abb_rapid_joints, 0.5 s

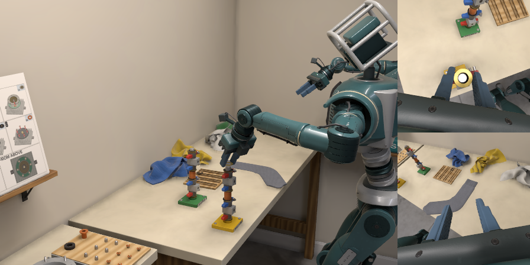R joints 68 117 -59 132 -46 42 -35, 358 -331 1147, 63 53 -57, 64 -76 -1, 43. L joints 84 101 -78 119 -79 65 -13, 392 411 1053, 44 -25 -86, -49 -87 0, 31. Torso joints 419. Base. Camera -209 1794 1605, 44 -85 -29, -89 -46 0
T_ROB_R: MoveAbsJ [67.7,117.4,-58.7,131.7,-46.5,42.3,-35.1], vmax, fine, tool0;
T_ROB_R: g_MoveTo 43.0;
T_ROB_L: MoveAbsJ [84.1,101.1,-77.5,118.8,-79.2,65.5,-12.7], vmax, fine, tool0;
T_ROB_L: g_MoveTo 31.2;
Set_torso [418.9];
Set_base [0.0,0.0,0.0];

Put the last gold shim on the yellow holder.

T_ROB_L: MoveAbsJ [83.0,101.2,-78.9,119.0,-80.0,63.1,-13.0], vmax, fine, tool0;
T_ROB_L: g_MoveTo 28.0;
Set_base [0.1,0.0,0.0];
